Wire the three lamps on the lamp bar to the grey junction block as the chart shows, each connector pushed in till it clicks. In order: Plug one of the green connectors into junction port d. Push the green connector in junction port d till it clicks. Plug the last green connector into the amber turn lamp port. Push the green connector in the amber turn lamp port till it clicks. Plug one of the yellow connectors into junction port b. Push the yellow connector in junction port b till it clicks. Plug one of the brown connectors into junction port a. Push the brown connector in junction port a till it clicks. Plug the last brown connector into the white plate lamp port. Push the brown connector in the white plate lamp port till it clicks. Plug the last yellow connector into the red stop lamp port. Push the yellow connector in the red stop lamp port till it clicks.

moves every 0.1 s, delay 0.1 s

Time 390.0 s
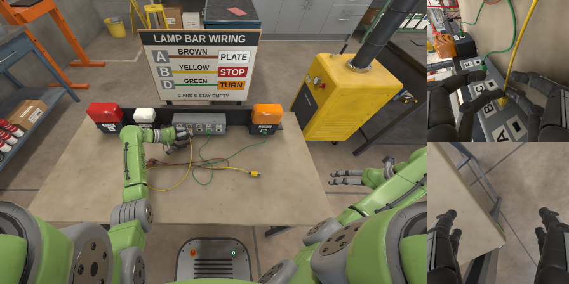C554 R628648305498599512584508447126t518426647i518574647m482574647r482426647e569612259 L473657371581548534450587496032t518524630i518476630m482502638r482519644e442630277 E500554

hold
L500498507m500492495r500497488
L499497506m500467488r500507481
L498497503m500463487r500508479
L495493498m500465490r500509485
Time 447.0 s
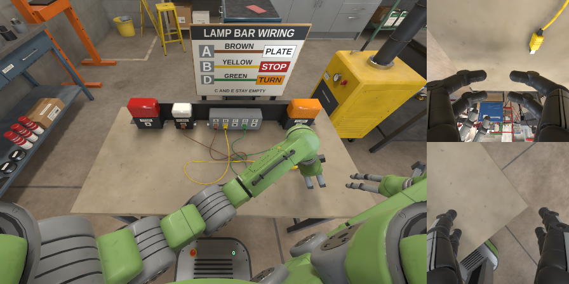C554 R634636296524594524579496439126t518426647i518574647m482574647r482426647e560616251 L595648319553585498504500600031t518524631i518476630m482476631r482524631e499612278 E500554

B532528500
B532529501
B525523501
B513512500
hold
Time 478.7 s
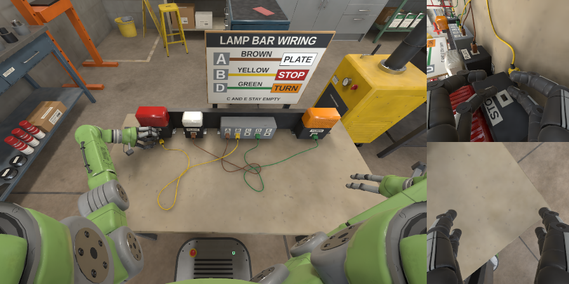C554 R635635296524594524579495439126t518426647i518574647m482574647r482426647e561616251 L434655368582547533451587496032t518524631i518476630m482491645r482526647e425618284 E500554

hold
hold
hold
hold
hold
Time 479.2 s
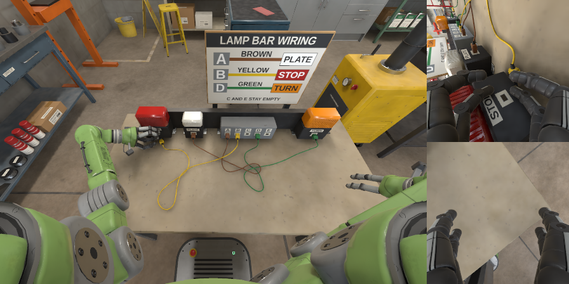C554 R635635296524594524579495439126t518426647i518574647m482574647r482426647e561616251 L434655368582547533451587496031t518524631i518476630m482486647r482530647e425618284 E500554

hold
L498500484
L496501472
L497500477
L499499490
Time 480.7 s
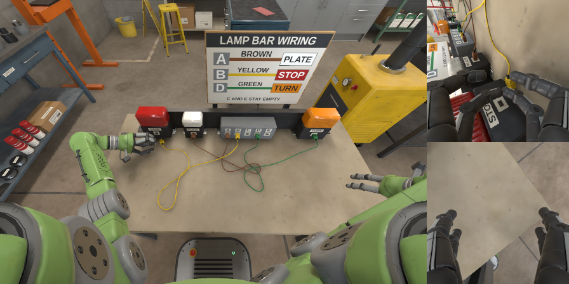C554 R635635296524594524579495439126t518426647i518574647m482574647r482426647e561616251 L433655360582547533451587496031t518524631i518476630m482502639r482514643e427620278 E500554

Lr500485493
Lm500513490r500485493
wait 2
L500499501
L500499503
L501499504
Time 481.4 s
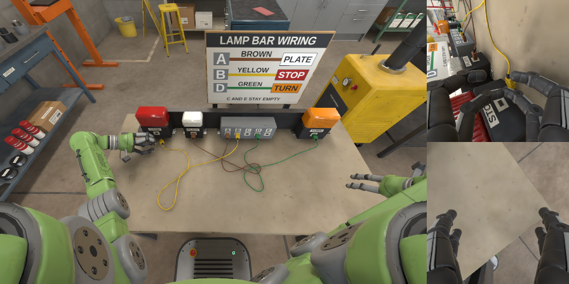C554 R635635296524594524579495439126t518426647i518574647m482574647r482426647e561616251 L433655361582547533451587496032t518524631i518476630m482504637r482514643e427620278 E500554

L501499504
L501499505
L501499505
L501499504
L501499503
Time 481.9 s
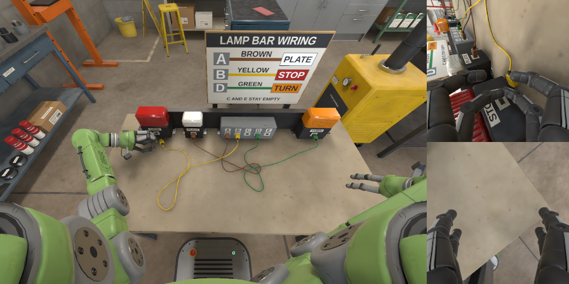C554 R635635296524594524579495439126t518426647i518574647m482574647r482426647e561616251 L433655364582547533451587496032t518524631i518476630m482504637r482514643e426619280 E500554

L501499502
L501499502
L500499502
L500499502
hold
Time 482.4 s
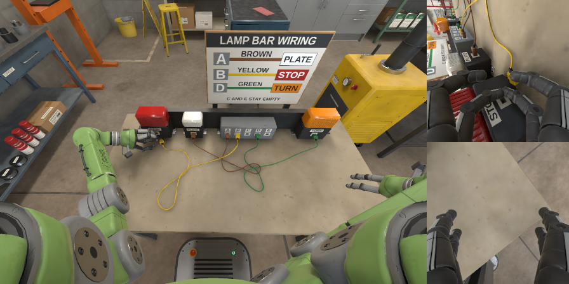C554 R635635296524594524579495439126t518426647i518574647m482574647r482426647e561616251 L434655366582547533451587496032t518524631i518476630m482504637r482514643e426619281 E500554

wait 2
L500499500
L500499501
L501499502
L501499502
L500499502
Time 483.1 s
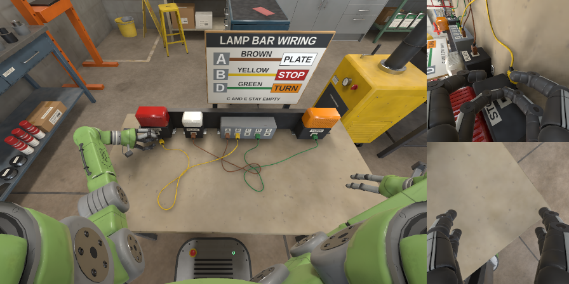C554 R635635296524594524579495439126t518426647i518574647m482574647r482426647e561616251 L434655367582547533451587496032t518524631i518476630m482504637r482514643e426619282 E500554

L500499501
L500499501
L500499502
hold
L500500501
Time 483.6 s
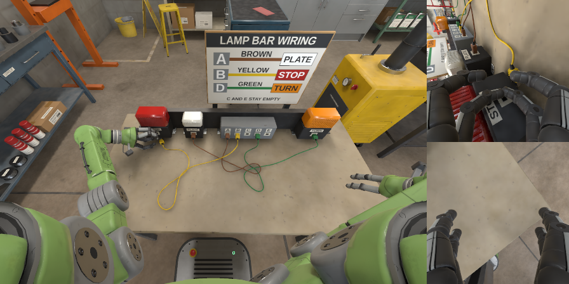C554 R635635296524594524579495439126t518426647i518574647m482574647r482426647e561616251 L434655368582547533451587496032t518524631i518476630m482504637r482514643e425618283 E500554

hold
hold
L501499499
hold
hold
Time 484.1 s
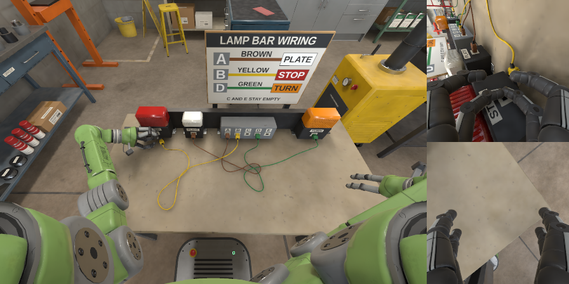C554 R635635296524594524579495439126t518426647i518574647m482574647r482426647e561616251 L434655368582547533451587496032t518524631i518476630m482504637r482514643e425618284 E500554

L500499498t500495500i500505500m500486494r500506488
L500499497t500499500i500500501m500473496r500513490
L499499495t500501500
L497498494i500498500m500481498r500508496
L491492491
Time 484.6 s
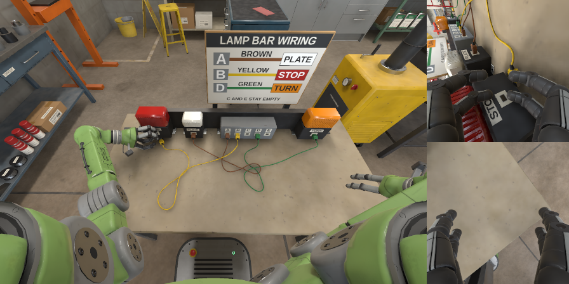C554 R635635296524594524579495439126t518426647i518574647m482574647r482426647e561616251 L434655367582547533451587496030t518523631i518477631m482481633r482524633e425618283 E500554

L486485488r500499498
L488476486500500502500
L494471486501499506500
L502480491502498516500
L509493496502497525500
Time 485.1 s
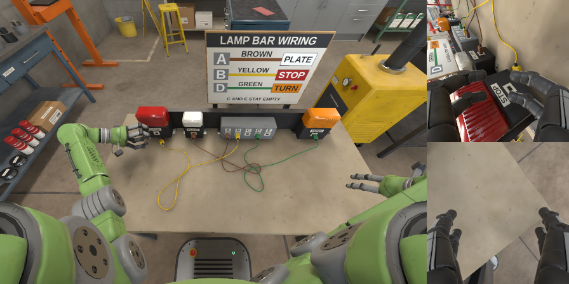C554 R635635296524594524579495439126t518426647i518574647m482574647r482426647e562616251 L429645361578553535445584496031t518524631i518476631m482476631r482524631e426616279 E500554

L513501499502496529500
L514505501503495530500
L515507501504495530500
L515508501503495530500
L514508501503495530500
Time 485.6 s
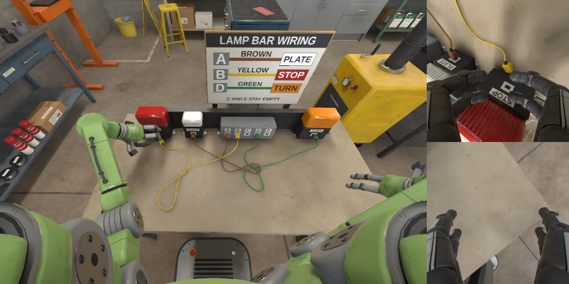C554 R635636296524594524579495439126t518426647i518574647m482574647r482426647e561616251 L434648362537582543411544493031t518524631i518476631m482476631r482524631e439621269 E500554

L514508501503495529500
L512507500503496525500
L509506500502497520500
Re500499500 L505504500501498512500e506510498
hold
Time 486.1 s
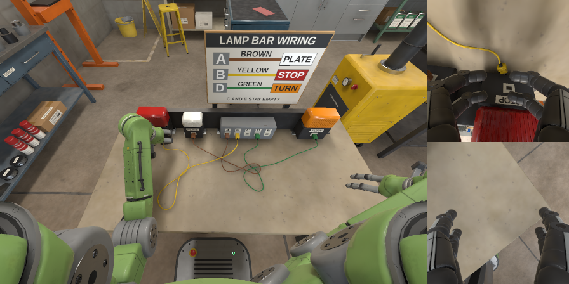C554 R635636296524594524579495439126t518426647i518574647m482574647r482426647e561616251 L439652363495588548401502487031t518524631i518476631m482476631r482524631e449627263 E500554

hold
hold
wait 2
L499499499
hold
hold
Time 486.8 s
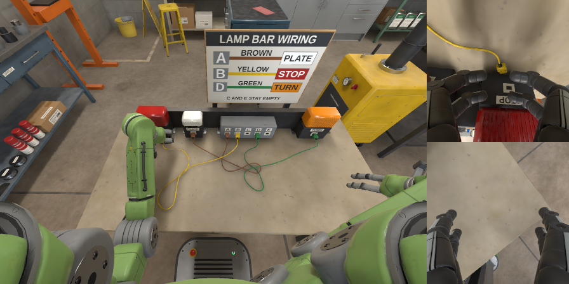C554 R635635296524594524579495439126t518426647i518574647m482574647r482426647e561615251 L439651363494588548401500487031t518524631i518476631m482476631r482524631e449628263 E500554

L499500499
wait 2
Lm500507503r500493503
hold
Lm500507503r500493503
Lm500507503r500496503
Lm500507502r500499503
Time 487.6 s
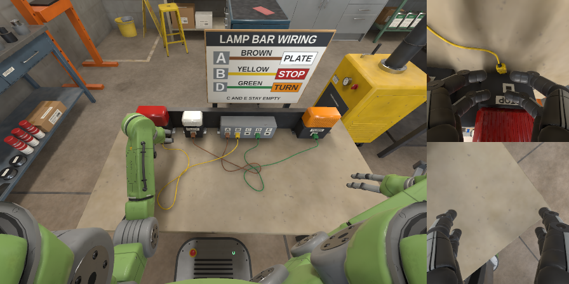C554 R635635296524594524579495439126t518426647i518574647m482574647r482426647e561615251 L439651363494588548401500487031t518524631i518476631m482482634r482518634e449628263 E500554

Lm500507502r500501504
Lm500507502r500502504
Lm500504503r500503504
Lm500501503r500504504
Lm500498504r500505504
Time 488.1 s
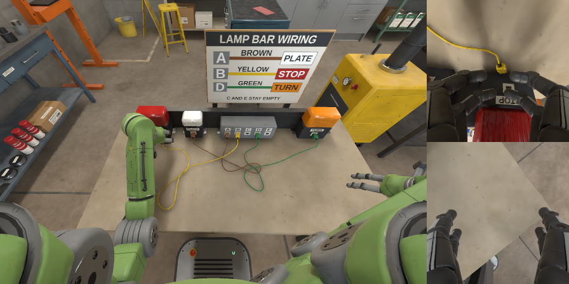C554 R635635296524594524579495439126t518426647i518574647m482574647r482426647e561615251 L439651363494588548401500487031t518524631i518476631m482491638r482519639e449628263 E500554

Lm500497504r500505503
Lm500496504r500505503
L500500500500499500500m500496504r500505503
L500504501497494499500m500495504r500505503
L501508503494489498500m500496503r500503502
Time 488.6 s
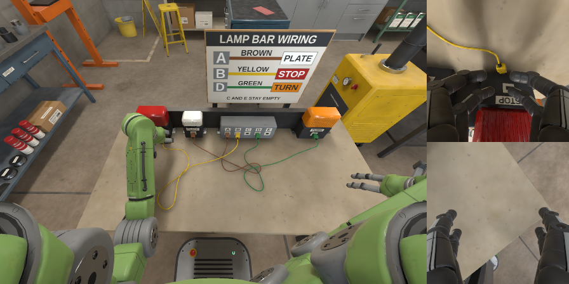C554 R635635296524594524579495439126t518426647i518574647m482574647r482426647e561615251 L439651363493588548401500486031t518524631i518476631m482486644r482526645e449628263 E500554

L501510505492487498500
L501510505492486498500
L501510504492486497500
L501510504492487497500
L500513502495492499500
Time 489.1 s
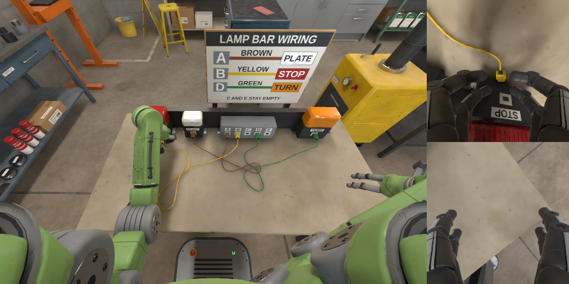C554 R635635296524594524579495439126t518426647i518574647m482574647r482426647e561615251 L440657365488594533407501464031t518524631i518476631m482483647r482530647e450624272 E500554

L499515500
L499514499
L498510498
L498506498
hold
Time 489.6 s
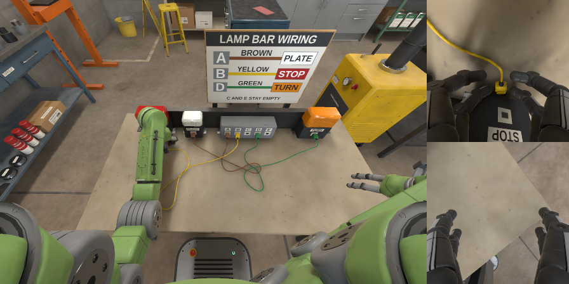C554 R635635296524594524579495439126t518426647i518574647m482574647r482426647e561615251 L440664366486595528410500457031t518524631i518476631m482483647r482530647e450625274 E500554

hold
hold
Lm500516494r500491502
Lr500489500
Lm500516493r500488499
Lm500515492r500485497
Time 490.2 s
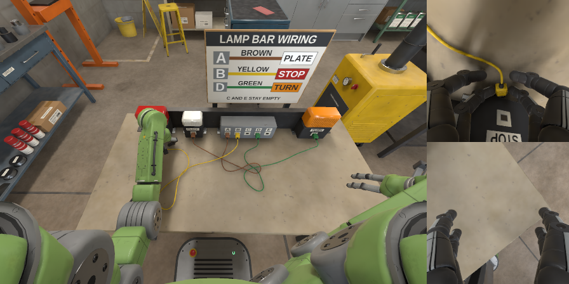C554 R635635296524594524579495439126t518426647i518574647m482574647r482426647e561615251 L439665366486595528410500457031t518523631i518476631m482492643r482525648e450625273 E500554

Lm500515492r500484495
Lm500515491
hold
hold
Lr500483495
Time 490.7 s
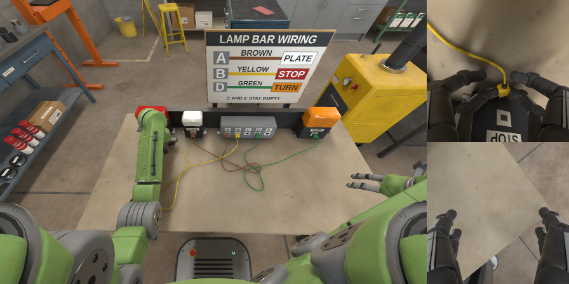C554 R635635296524594524579495439126t518426647i518574647m482574647r482426647e561615251 L439665366486595528410500457031t518524631i518476631m482496641r482525648e450625274 E500554

hold
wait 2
L500490496
L500479492
L498473486499503502500
L495474481496507505500
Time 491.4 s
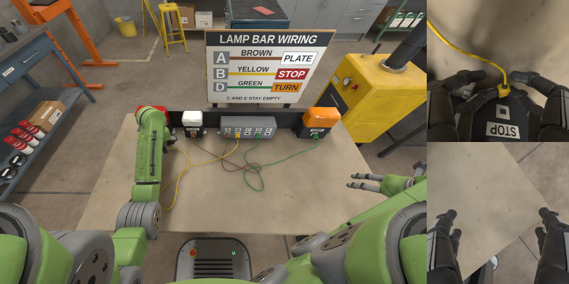C554 R635635296524594524579495439126t518426647i518574647m482574647r482426647e561615251 L440660364487595528410500457031t518524631i518476631m482496641r482525648e450624273 E500554

L492480478493514509500
L490489478490521514500
L490497482489522515500
L491503488490520513500
L494509499493512508500
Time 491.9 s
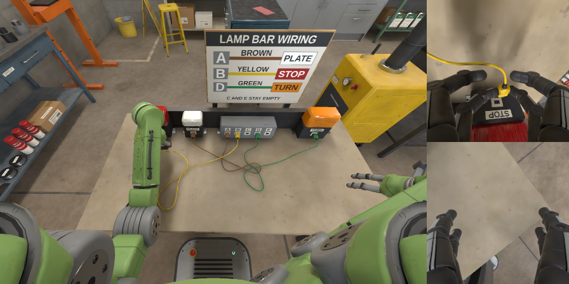C554 R635635296524594524579495439126t518426647i518574647m482574647r482426647e561615251 L435652354476595522403479484031t518524631i518476631m482496641r482525648e451622269 E500554

L497513508
L499509507500500501500
hold
L500499499
hold
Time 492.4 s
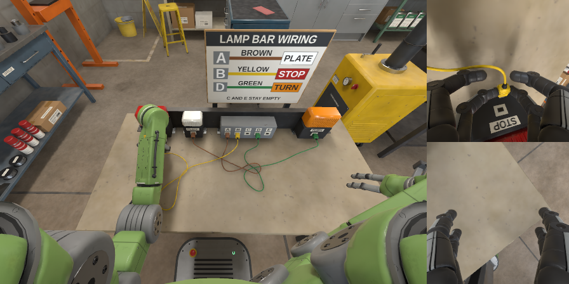C554 R635635296524594524579495439126t518426647i518574647m482574647r482426647e561615250 L434656355471594519404471496031t518524631i518476631m482496641r482525648e451624271 E500554

L500500499501501500500
L500502500507502499500
L500503500514502498500
L499503500517503498500
L499503500516503498500
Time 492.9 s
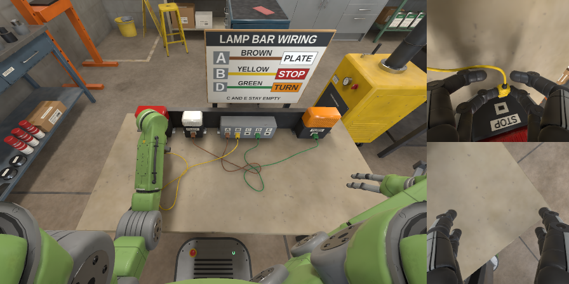C554 R635635296524594524579495439126t518426647i518574647m482574647r482426647e561615250 L434657356473592529404473495031t518524631i518476631m482496641r482525648e451627266 E500554

L500502500511502499500
hold
L500499500
hold
hold
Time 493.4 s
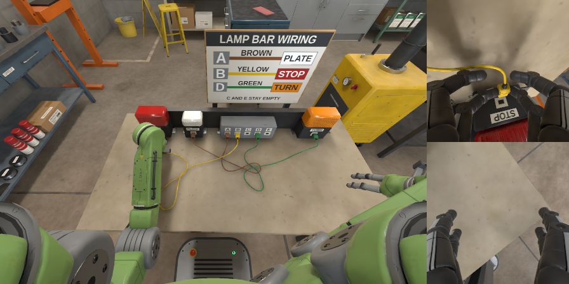C554 R635635296524594524579495439126t518426647i518574647m482574647r482426647e561615251 L434658357475586544403475494031t518524631i518476631m482496641r482525648e451631258 E500554

L499498504501500500500
L499497509502501500500
L499497511502501500500
L499498511
L499499509501500500500
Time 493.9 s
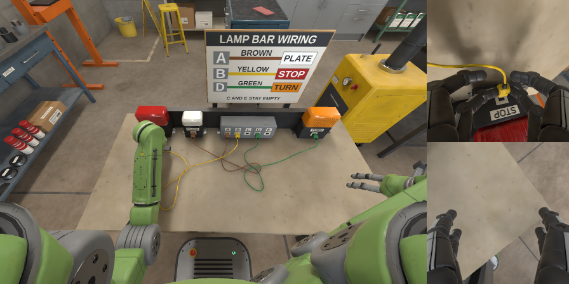C554 R635635296524594524579495439126t518426647i518574647m482574647r482426647e561615251 L434657361476586545403475494031t518524631i518476631m482496641r482525648e451631260 E500554

L499501506
L498501505
L498500504
L499500503
L500500503
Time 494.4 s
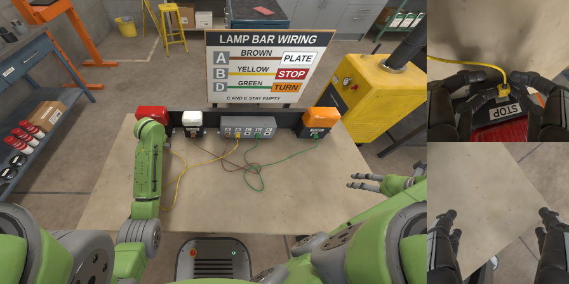C554 R635635296524594524579495439126t518426647i518574647m482574647r482426647e561615251 L433658365476585546403475494031t518524631i518476631m482496641r482525648e450631263 E500554

L500500503
L500500503
L500500503
L500500504
hold
